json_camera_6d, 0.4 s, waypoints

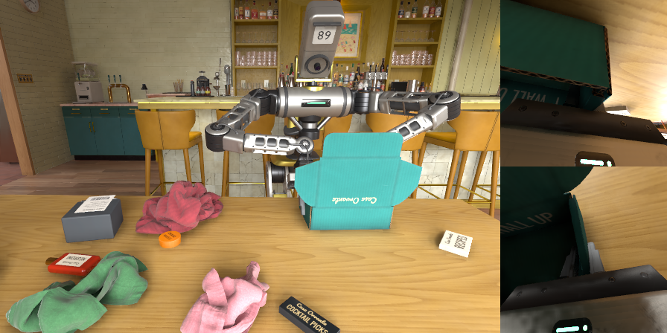R 180 140 841, 2 98 -20, -100 2 -2, 18. L 405 146 849, 0 98 -20, 100 0 0, 14. Base. Camera 402, 0 -96 -28
{"right": {"position": [0.180, 0.140, 0.841], "rotation": [0.014, -0.205, -0.979, -1.000, 0.017, -0.017], "gripper": 0.018}, "left": {"position": [0.405, 0.146, 0.849], "rotation": [-0.004, 0.195, 0.981, 1.000, 0.003, 0.004], "gripper": 0.014}, "base": [0.000, 0.000, 0.000]}

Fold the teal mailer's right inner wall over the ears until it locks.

{"right": {"position": [0.177, 0.144, 0.841], "rotation": [0.017, -0.197, -0.980, -1.000, 0.010, -0.020], "gripper": 0.008}, "left": {"position": [0.406, 0.158, 0.850], "rotation": [-0.009, 0.213, 0.977, 1.000, -0.008, 0.011], "gripper": 0.014}, "base": [0.000, 0.000, 0.000]}
